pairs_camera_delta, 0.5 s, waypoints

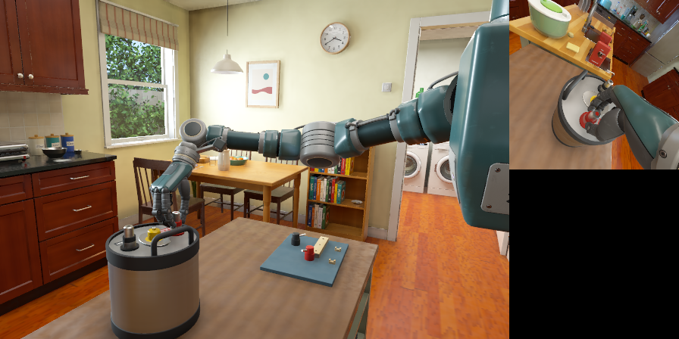R -186 120 769, 9 99 10, -58 14 -80, 19, tips 15 30 124, 24 64 125, 6 64 125, -9 40 63, -21 39 56. Base. Camera 1310, 2 -98 -19

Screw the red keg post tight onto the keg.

position x=+1 y=-1 z=+0 rotation rx=-1.5 ry=+48.8 rz=+9.4 grip=-15 thumb thumb_x=+1 thumb_y=+13 thumb_z=-4 index index_x=-1 index_y=-8 index_z=-2 middle middle_x=+0 middle_y=-8 middle_z=-3 ring ring_x=+0 ring_y=+1 ring_z=-5 little little_x=+0 little_y=+1 little_z=-4 | base forward=+0 left=+0 turn_left=+0.0
